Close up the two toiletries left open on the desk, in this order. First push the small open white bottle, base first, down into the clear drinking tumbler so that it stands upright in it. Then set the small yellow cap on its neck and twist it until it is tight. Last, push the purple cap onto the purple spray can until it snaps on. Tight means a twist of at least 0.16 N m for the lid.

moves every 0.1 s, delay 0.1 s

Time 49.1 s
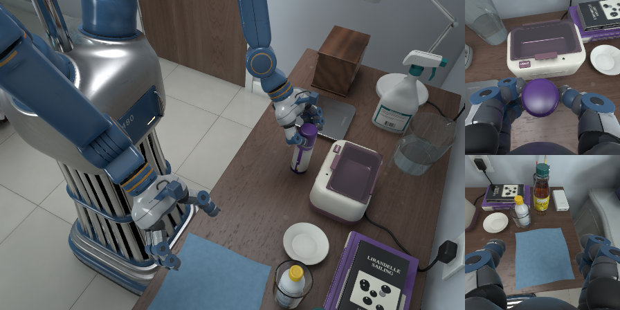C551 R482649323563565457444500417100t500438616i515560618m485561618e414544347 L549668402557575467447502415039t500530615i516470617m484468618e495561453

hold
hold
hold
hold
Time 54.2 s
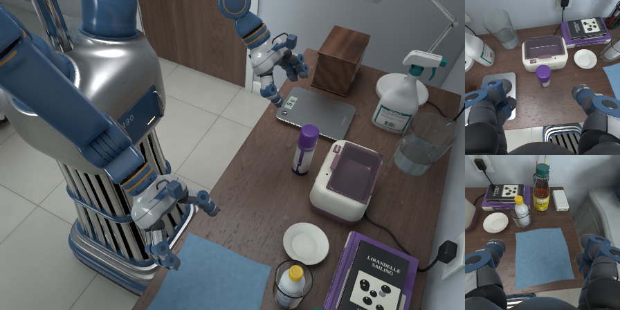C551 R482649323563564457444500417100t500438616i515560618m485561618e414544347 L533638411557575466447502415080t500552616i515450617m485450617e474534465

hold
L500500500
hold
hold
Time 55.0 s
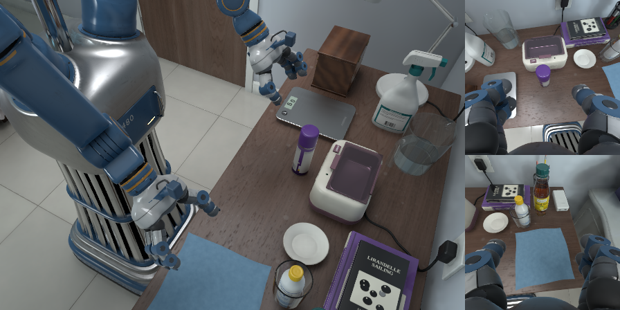C551 R482649323563564457444500417100t500438616i515560618m485561618e414544347 L532637411557575467447502415080t500552616i515450617m485450617e473533465

hold
hold
hold
hold
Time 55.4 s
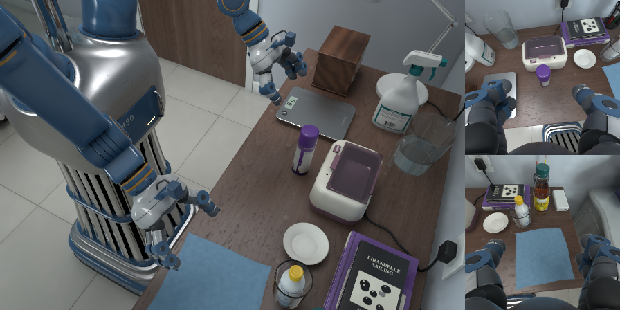C551 R482649323563564457444500417100t500438616i515560618m485561618e414544347 L532637411557575467447502415080t500552616i515450617m485450617e473533465

done
